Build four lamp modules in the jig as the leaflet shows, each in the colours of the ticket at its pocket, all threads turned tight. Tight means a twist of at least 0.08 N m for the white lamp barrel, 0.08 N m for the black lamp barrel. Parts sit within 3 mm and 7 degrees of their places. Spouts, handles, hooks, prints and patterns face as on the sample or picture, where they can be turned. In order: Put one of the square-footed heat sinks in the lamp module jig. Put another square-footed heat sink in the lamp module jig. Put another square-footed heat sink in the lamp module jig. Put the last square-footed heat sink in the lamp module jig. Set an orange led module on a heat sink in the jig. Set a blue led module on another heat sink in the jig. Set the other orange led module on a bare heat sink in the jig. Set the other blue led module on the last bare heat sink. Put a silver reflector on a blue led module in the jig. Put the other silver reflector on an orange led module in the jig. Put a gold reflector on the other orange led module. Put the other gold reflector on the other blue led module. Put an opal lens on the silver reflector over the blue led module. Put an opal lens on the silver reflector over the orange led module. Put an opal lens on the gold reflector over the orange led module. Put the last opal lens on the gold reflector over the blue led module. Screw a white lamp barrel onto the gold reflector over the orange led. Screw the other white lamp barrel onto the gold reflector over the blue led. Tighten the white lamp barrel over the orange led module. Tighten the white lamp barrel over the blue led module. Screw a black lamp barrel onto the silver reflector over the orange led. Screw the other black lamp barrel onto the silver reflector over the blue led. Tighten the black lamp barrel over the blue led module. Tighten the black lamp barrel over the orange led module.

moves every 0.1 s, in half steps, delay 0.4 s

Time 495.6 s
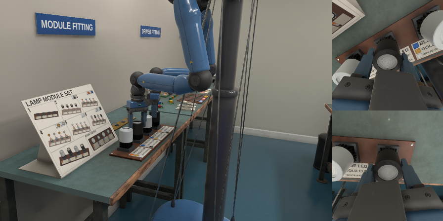C515 R489612633500600500513500599059e564547662 L470612578500600501589500546059e536544534

R500500500500598500500 L500500500499598502500
R500500500498598499500 L500500500499598502500
R500500500498598499500 L498500499500598500500
R501500498500598500500 L498500499500598500500
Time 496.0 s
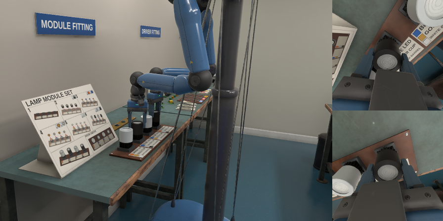C515 R489612633500600500566500575059e564547662 L470612578500600501599500489059e536544534

R501500498500598500500 L500500500499598502500
R500500500498598499500 L500500500501598503500
R500500500498598499500 L500500500502600501500
R500500500500600500500 L500500500501600503500
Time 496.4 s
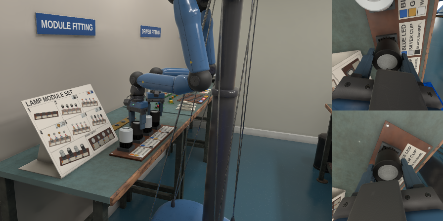C515 R489612633500600500600500510059e564547662 L470612578501600500566500425059e536544535

R500500500500598500500 L499500502501596503500
R502500501500576500500 L500500500500576500500
R502500501500550500500 L500500500500550500500
R502500501500528500500 L500500500500526500500
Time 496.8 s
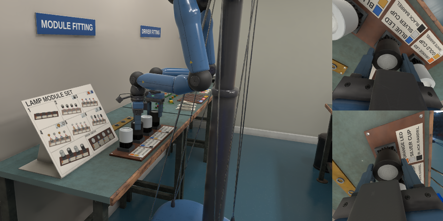C515 R489612633500600500581500441059e563547661 L470612578500600500499500400059e536544534

hold
R501500498
hold
R501500498500502500516 L502500501500504500516
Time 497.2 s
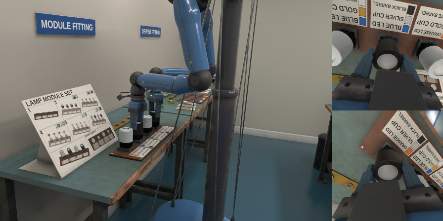C515 R489612633500600500552500414059e564547662 L470612578500600500461500408059e536544534

hold
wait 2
R500500500 L500500500
hold
hold
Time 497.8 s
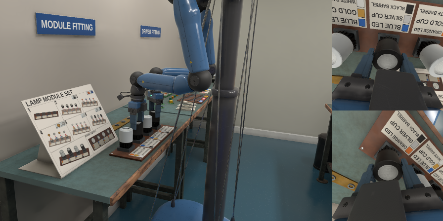C515 R489612633500600500551500414066e564547662 L470612578500600500460500408061e536544534

hold
hold
R500488500 L500490500
R500472500 L500476500
R502450501 L501454498
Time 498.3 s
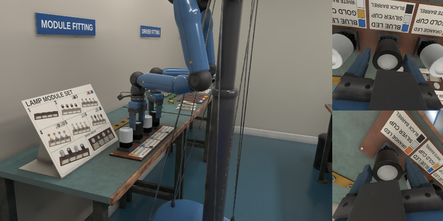C515 R489612633500600500551500414075e564547662 L470612578500600500459500409075e536544534

R507432504 L501438498
R518434508 L500436500
R528446512500500500519 L502444501500500500519
R524464510 L502460501
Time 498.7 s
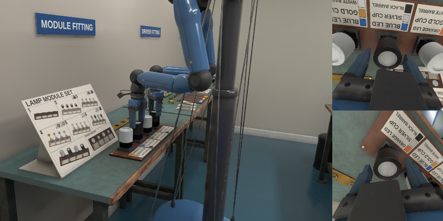C515 R489606633500600500551500414075e564547662 L470607578500600500459500409075e537544534

R518480506 L500476500
R508492502
hold
L500500500
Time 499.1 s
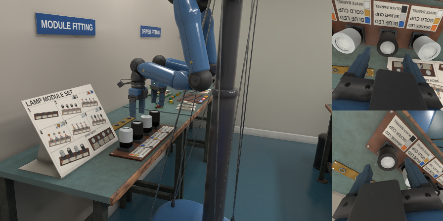C515 R494594635499600500551500414075e568545663 L470595578500600500459500409080e536544534

hold
hold
hold
hold
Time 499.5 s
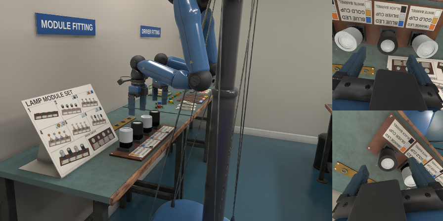C515 R495593635500600500551500414094e569545664 L470593578500600500459500409094e536544534

hold
hold
hold
hold
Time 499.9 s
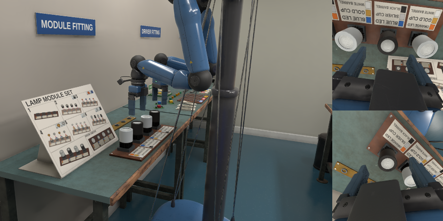C515 R495593635500600500551500414094e569545664 L470593578500600500459500409094e536544534

hold
hold
hold
hold
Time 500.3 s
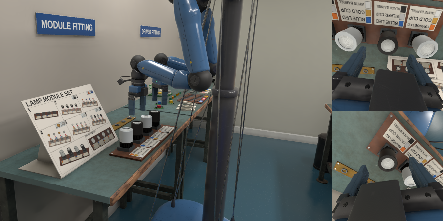C515 R495593635500600500551500414094e569545664 L470593578500600500459500409094e536544534

done
